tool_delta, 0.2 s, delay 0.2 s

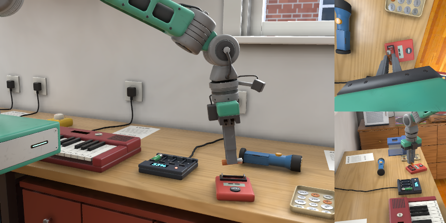R 159 282 850, 13 99 -2, -5 -1 -100, 13. Camera 355, 0 19 98, 100 -1 0

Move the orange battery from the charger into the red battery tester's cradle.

R503504507500501506488
